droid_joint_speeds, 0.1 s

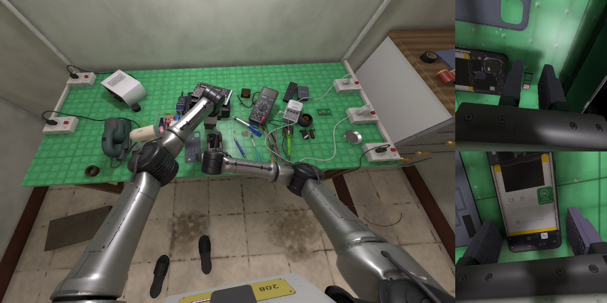R joints 43 14 -73 101 18 -95 78, 482 9 20, 47 -4 -88, -9 -100 0, 86. L joints 67 -5 -71 38 50 -91 127, 648 19 41, 2 21 -98, 100 -8 0, 24. Torso joints 262. Camera 218 -9 668, 40 -6 -92, -15 -99 0

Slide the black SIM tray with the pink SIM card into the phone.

[0.00, 0.00, 0.00, 0.00, 0.00, 0.00, 0.00, 0.14, 0.00, 0.00, 0.00, 0.00, 0.00, 0.00, 0.00, 0.75, 0.000]
